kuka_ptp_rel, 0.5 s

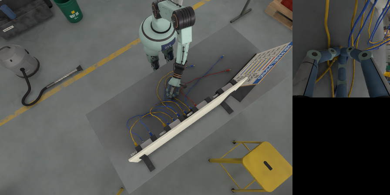R joints 15 48 121 43 -49 56, 486 -273 872, 46 -67 -58, -54 -73 41, 0, tips 0 -10 145, 6 2 144, -6 6 145. Torso joints 314. Base. Camera 835 -601 2083, -35 14 -93, 55 83 -8

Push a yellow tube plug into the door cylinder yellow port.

PTP_REL {A1 -4.06, A2 -4.90, A3 7.27, A4 3.02, A5 -2.14, A6 1.53}
GRIP(29.7)
SET_thumb({thumb_x 0.0, thumb_y -17.8, thumb_z 4.4})
SET_index({index_x 19.2, index_y 11.0, index_z 6.8})
SET_middle({middle_x -20.8, middle_y 11.8, middle_z 6.3})
